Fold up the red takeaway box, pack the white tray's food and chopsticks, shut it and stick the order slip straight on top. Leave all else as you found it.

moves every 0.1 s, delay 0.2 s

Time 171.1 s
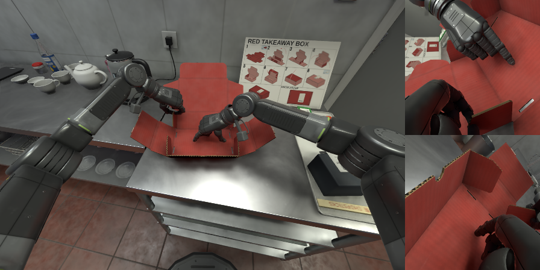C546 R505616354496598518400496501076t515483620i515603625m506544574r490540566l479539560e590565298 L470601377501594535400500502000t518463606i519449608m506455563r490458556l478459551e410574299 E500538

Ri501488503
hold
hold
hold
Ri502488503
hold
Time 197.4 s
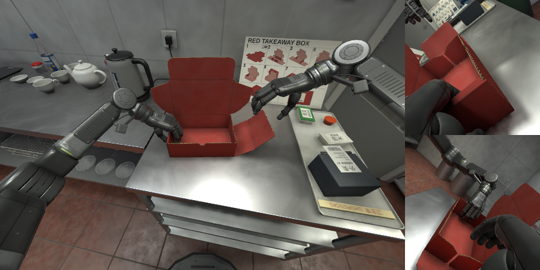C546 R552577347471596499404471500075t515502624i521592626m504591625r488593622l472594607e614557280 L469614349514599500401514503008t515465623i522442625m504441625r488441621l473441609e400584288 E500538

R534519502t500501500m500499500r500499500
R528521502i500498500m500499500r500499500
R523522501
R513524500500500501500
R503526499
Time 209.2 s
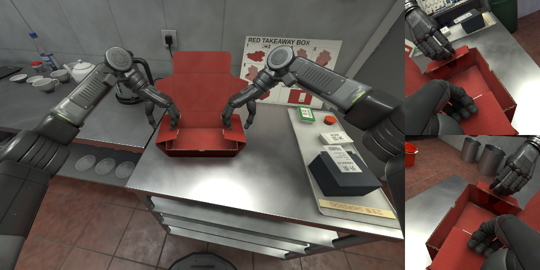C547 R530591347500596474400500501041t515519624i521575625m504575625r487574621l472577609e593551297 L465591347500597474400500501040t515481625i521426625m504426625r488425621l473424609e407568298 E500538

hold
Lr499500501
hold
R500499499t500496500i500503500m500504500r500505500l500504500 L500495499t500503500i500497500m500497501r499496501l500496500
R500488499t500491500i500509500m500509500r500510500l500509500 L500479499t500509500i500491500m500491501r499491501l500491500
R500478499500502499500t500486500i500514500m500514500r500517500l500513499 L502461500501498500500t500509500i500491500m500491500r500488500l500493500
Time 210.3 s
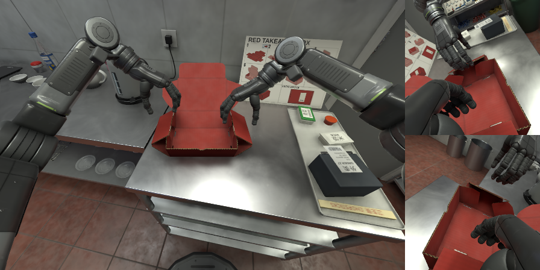C547 R530584346496598478401500516087t515496625i521598626m504597626r488600621l472598606e598548293 L468572349507598484402504482059t515491625i521416625m504416625r487415621l472413609e405562298 E500538

R498500492508526501500e525491478 L518453509515465495500
R498500492508526501500 L518462524512469495500
R498499491508526502500 L519472540508474495500
R497499491508526502500 L519480552505477496500
R497499491508526501500 L519483557504478497500
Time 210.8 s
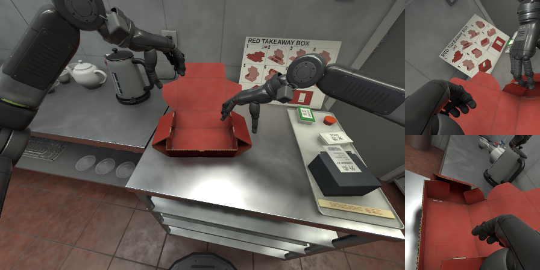C546 R528584343489599496418494557096t515491624i521602626m504602625r488603622l472601604e612544283 L477550358516598514428522434060t515491625i521416625m504416625r487415621l473413609e399553296 E500538

R496499491508525501500 L519484558505479497500
R496499491508526501500 L517486556505481497500
R496499491508526501500 L511496551503486498500e541485511
R496499491508526501500 L505508542502492499500e532493508
R495499492508526501500 L500518524e514504504
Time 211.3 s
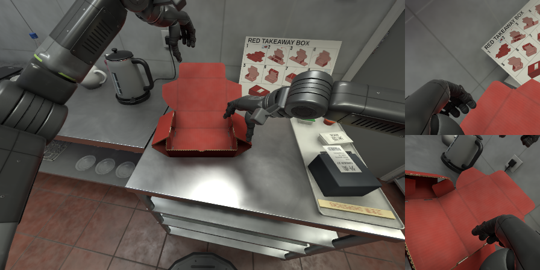C546 R527585340489599512446484583096t515491624i521602626m504602625r488603622l472601604e616540277 L485542383515595526453530417060t515491625i521416625m504416625r487415621l473413609e418544304 E500538

R494499492508526501500 L499524507
R494499492508526501500e475496523 L498526497
R495500492507524501500e470496524 L498523495
R497499495505516500500 L499514496
hold
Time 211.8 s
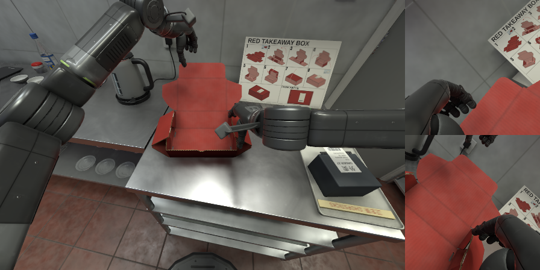C546 R525585337496596529487471595096t515491624i521602626m504602625r488603622l472601604e608540284 L487551395514595528460531414060t515491625i521416625m504416625r487415621l473413609e424546306 E500538

hold
hold
hold
hold
hold
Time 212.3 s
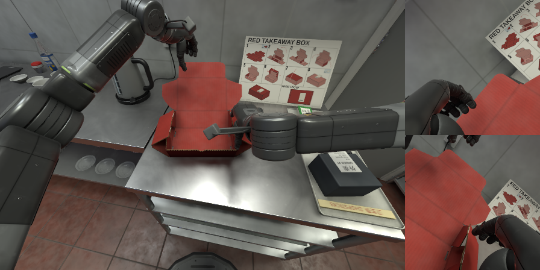C547 R525584336501594534501466594096t515491624i521602626m504602625r488603622l472601604e603538289 L487554394514595528460532414060t515491625i521416625m504416625r487415621l473413609e423548305 E500538

R499499499 L499499498
R499498499
hold
L499498499
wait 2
Lt506497500i500495500m500499500
Lt533479498i501484498m500489501r500495501l500499499
Lt552455484i503459487m500467500r499480499l498495498
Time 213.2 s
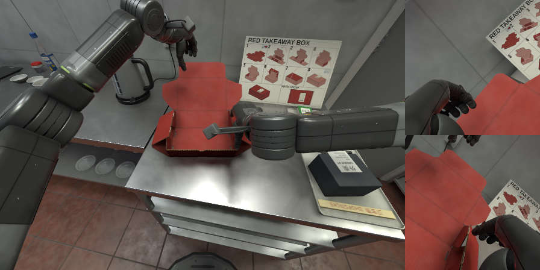C547 R525584336501594534501466594096t515491624i521602626m504602625r488603622l472601604e603538289 L486554394514595528460531414060t515491625i521416625m504416625r487415621l473413609e422548305 E500538

Lt546435466i505452476m500446488r497457489l492479490
Lt512429455i504463477m500448477r496453480l489471483
Lt489449465m500473484r497466479l491474481
Lt483474482i501492492m500487489r499489491
Lt491492496i500501500m500496496r500499499
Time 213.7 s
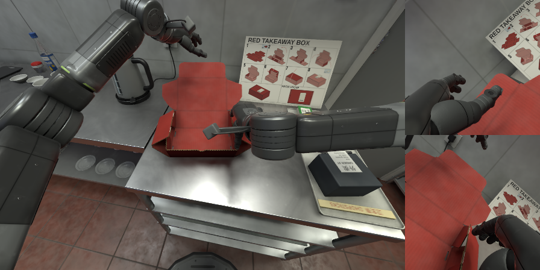C547 R525584336501594534501466594096t515491624i521602626m504602625r488603622l472601604e603538289 L486554394514595528460531414046t575424593i526364605m504361615r484372612l465393600e423548305 E500538

Li499519511m500509506r500507505l499498497
Lt503503502i497543514m501535515r502523512l501509506
Lt502503503i498549503m501555509r503544509l505530512
Lt502503503i498538494m501550497r503547501l506543506
Lt504504502i499519493r502533493l505539496
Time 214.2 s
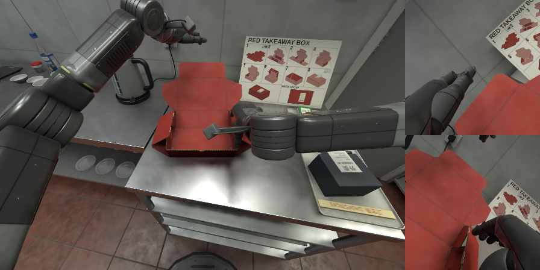C547 R525584336501594533501466594096t515491624i521602626m504602625r488603622l472601604e603538289 L486554394514595528460531414011t559399576i525381611m504365615r484370609l461381589e423548305 E500538

Lt503503501m500510495l503522493
Lm500503498r500506496
Rt500501500i500502499l500499501 Lr500503498l501502499
R490500507495495499500t500507500i500496500m500494500r500494500l500495503 L496503491498507502500
R475500520487487497500t500512500i500491500m500489500r500489500l500490504 L490510480495518505500
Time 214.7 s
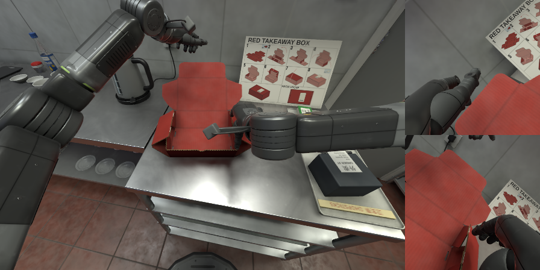C547 R525584336501594534501466594096t515491624i521602626m504602625r488603622l472601604e603538289 L486554394514595528460531414000t564404580i523419605m505415612r487420607l468431592e422548305 E500538

R463499530481481497500t500512500m500488500r500488500l500490504 L485515471493527508500
R459498533479479497500t500506500i500496498m500489500r500489500l500496502 L482516468492530508500
R464506527482482498500t500506500i500493499m500495500r500495500l499499500 L484515467492531508500
R474518519488487499500t500506500i501500500m500499500r500497500e474507515 L485516467492530508500
R486531510493493500500t501517499i500495500m500497499e485514510 L486516467492530508500
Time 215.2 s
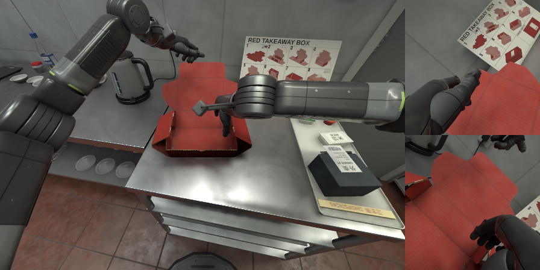C547 R515585344500599515482485597072t515504624i521592626m504590625r488591622l473588610e595537294 L482559385512598518437522426000t564404580i523419605m505416611r487422606l468431591e417551304 E500538

R495541503498497500500t500501500i500500499m500499500e494519506 L486516467491530508500
R500548499t500507500i500493500m500496500 L486516467491531508500
R501550498t499492500i500498500m500500501 L487516466491531509500
R501541498i500499500m500501500 L488519468493527508500
R501528498500500500500 L491523471494521506500
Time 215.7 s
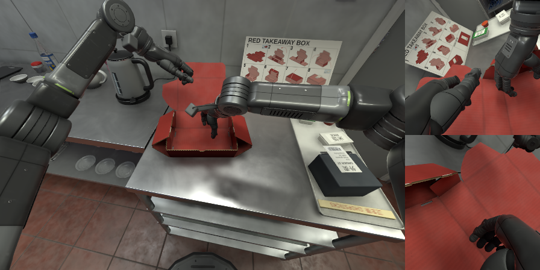C546 R506601350501600499467501594057t515514624i521586625m504585625r488586622l472588609e588544299 L474568368502600499404502470000t564404580i523419605m505416611r487422606l468431591e415553303 E500538

R500516499 L493528477496513504500
R500514499 L497532481e488519494
R500510499 L499533485
R501509498 L500531490
Rm501501501 L500528495
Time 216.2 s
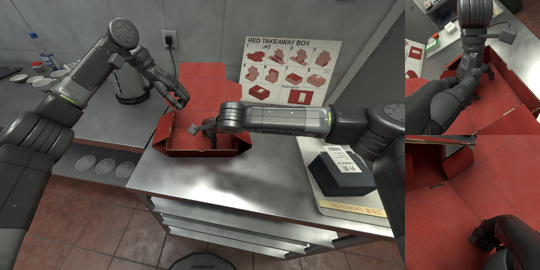C546 R506615350500600500466500594061t514508624i521584625m504584625r488586622l472588609e587552299 L469581355492599492400492502000t564404580i523419605m505416611r487422606l468431591e412560302 E500538

Rt501500501 L501526498
Ri500502501m501502501 L501523500
L500522500
Rt501501500 L495517500
Ri500503500m500503501 L488509500
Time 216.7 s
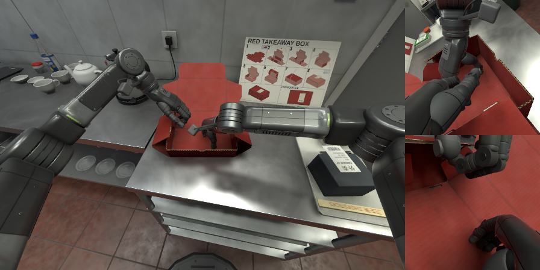C546 R506615351500600500467500594061t515508624i521584625m504584625r488586622l472588609e587552300 L469595353491599492400492502000t564404580i523419605m505416611r487422606l468431591e409568300 E500538

L482503500
L481500500
Rt502501500i500504500 L481500500
L481501500
Rm500503501 L481502499
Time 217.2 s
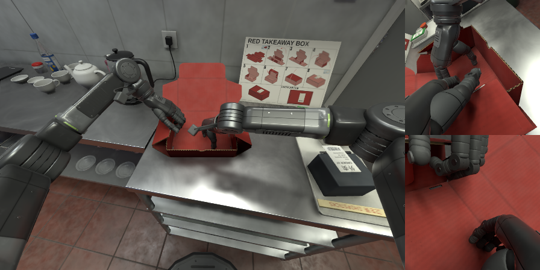C546 R506615351500600500466499594062t514508624i521584626m504585625r488586622l472588609e587553300 L463600353492599492400492502000t564404580i523419605m505416611r487422606l468431591e406571298 E500538

L481502499
Ri500504500 L482503500e490498495
Rm500504501 L483504500
Ri500505500 L488503500
hold
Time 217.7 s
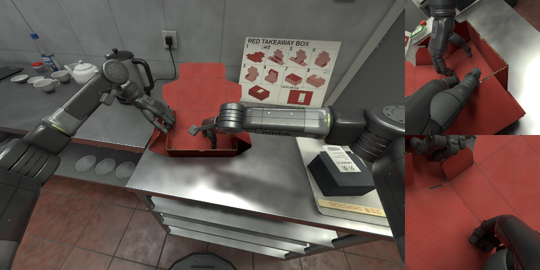C546 R506615351500600501466499594062t514508624i521584625m504585625r488586622l472588609e588553300 L455601353492599492400492502000t564404580i523419605m505416611r487422606l468431591e401571295 E500538

Rt503501501 L505498500
Ri500505500 L516494500l500501499
L524491500
R501509498 L527489499
Rt502501500m500502501 L523484500
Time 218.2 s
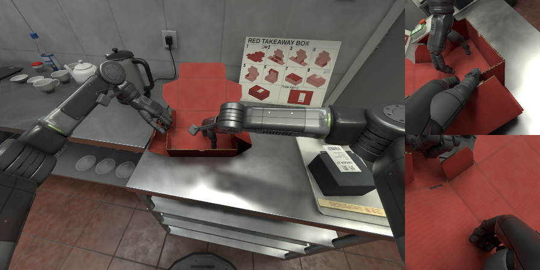C546 R506615351500600500466500594063t515508625i521587626m504585625r488586622l472588609e588552300 L453602353492599492400492501000t564404580i523419605m505416611r487422606l468431591e401571295 E500538

Rt501505500i500498500m500499500 L517478503l500499501
Rt501510499i500495500m500498500 L510473506
Rt501511499 L506469507
Ri500495500 L502475506
Rt501506500m500499500 L501486503
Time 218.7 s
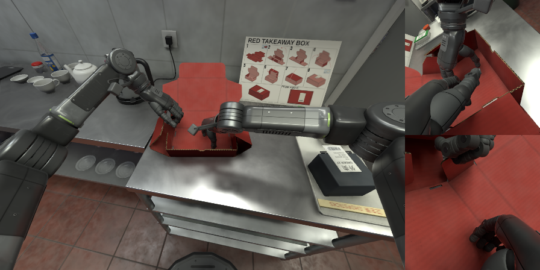C546 R506615351500600500466500594063t514508624i521587625m504584625r488586622l472588609e587552300 L463593354491599492400492501000t564404580i523419605m505416611r487422606l468431591e407567299 E500538

Rt501503500m500500501
Rt500501500i500497500
Rm500501500
Rt500500501i500498500
hold
Rt501499500 L501500500
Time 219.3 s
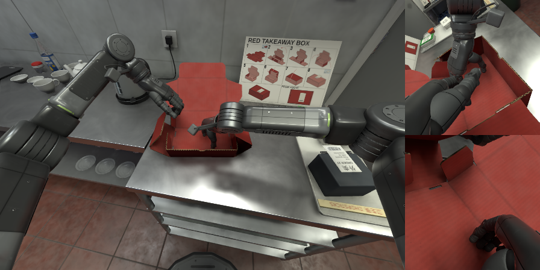C546 R506615351500600500467500594059t515511624i521586625m504583625r488586622l472588609e587552300 L464587355492599492400492501000t564404580i523419605m505416611r487422606l468431591e409563301 E500538

hold
hold
L501499499
Rt501498501
hold
Lt506509504l498505503
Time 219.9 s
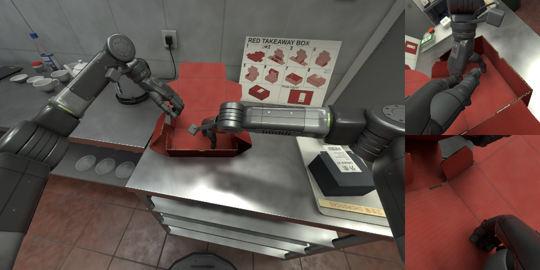C546 R505615351500600500467500594059t515511624i521586625m504584624r488586622l472588609e587552300 L464587355492599492400492501000t564404580i523419605m505416611r487422606l468431591e409563301 E500538

Ri500499500 Lt502508504
Lt505510504l500509497
Lt523527507l501509496
Lt525529506l501509496
Rm500501501 Lt519529506l502508495
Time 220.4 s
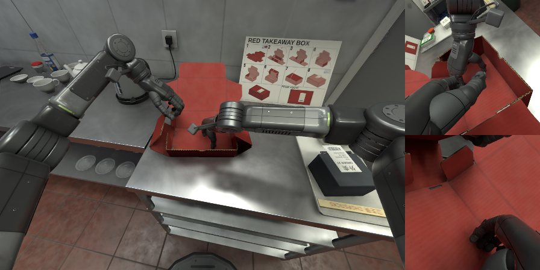C546 R506615351500600500466500594059t515511624i521586625m504584625r488586622l472588609e587552300 L464587355492599492400492501000t569414584i523419605m505416611r487422606l467439591e409563301 E500538

Lt507524507l503507495
Lt503521506l503506494
Lt499519508l502506494
Lt497518507l502505494
Lt497519505l501505494
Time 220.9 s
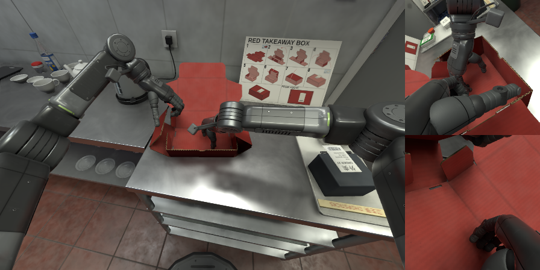C546 R506615351500600500466500594059t515511624i521586625m504584625r488586622l472588609e587552300 L464587355492599492400492501021t593454595i523419605m505416611r487422606l470450585e409563301 E500538

Lt495522505l501504493
Lt496523503l502504494
Lt497523500l502504495
L498500509504500501500t495520501l502504496
L495502523511500503500t491514503l502503496
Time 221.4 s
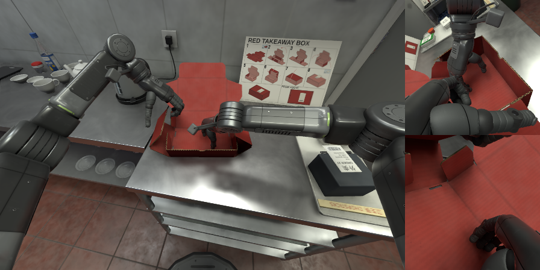C546 R506614351500600500466500594059t515511624i521586625m504584625r488586622l472588609e587552300 L464587355492599492400492501053t587485604i523419605m505416611r487422606l473458574e409563301 E500538

L492503534516499504500t490508505l502503496e504491503
L492503538518499504500t485504508l502503496
L491502538518499504500t481503510l500504496
L491504537518499505500t482503508l499504496
L491505536518499505500t483502506l499503496
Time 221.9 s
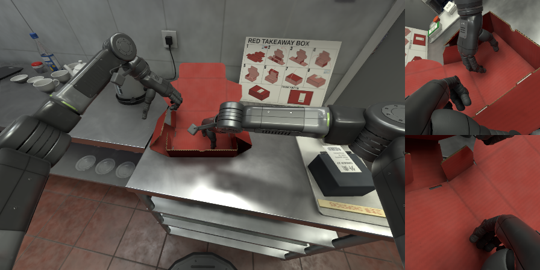C546 R506615351500600500466500594059t515511624i521586625m504584625r488586622l472588609e587552300 L461588368487599510401487499074t574506610i523419605m505416611r487422606l476464567e411561302 E500538

L492506532517500504500t484501505l499502498
L495512522512500503500t483500504l499501499
L498520507t483500504
L500519497t482500503l499500500
L500509496501500500500t482499502
